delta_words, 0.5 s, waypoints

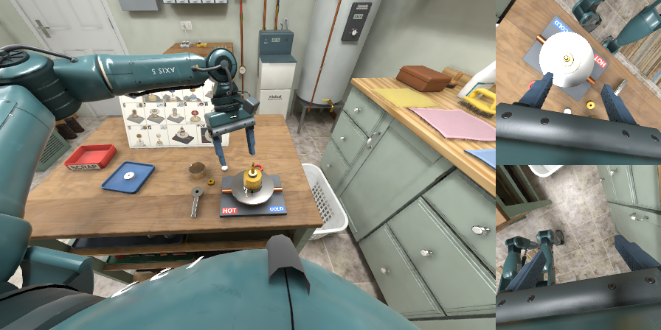R 480 213 123, 0 100 0, 99 0 -17, 110. L -28 306 334, 15 94 -30, -87 -2 -49, 77. Base. Head 10 46. Camera 469, 0 72 70, 100 0 0

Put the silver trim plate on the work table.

R right 0 L right 42 up 23 near 21 tipnear 5 ccw 2 tipright 3 B500500500
